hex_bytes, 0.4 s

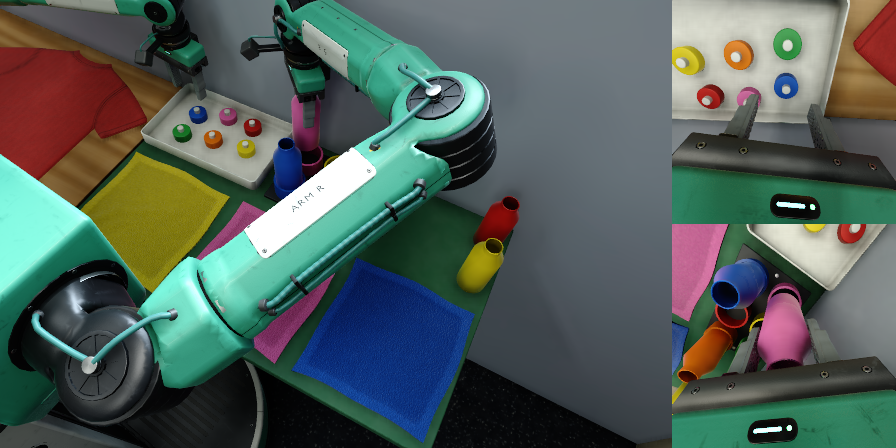R -38 667 658, -2 100 -2, -28 1 96, 54. L -296 736 786, 0 100 0, -83 0 56, 60. Base. Camera 841, 3 86 51, 100 -4 0

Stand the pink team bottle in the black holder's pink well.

7ED81794E8008008008AE800800800800800800742800800800
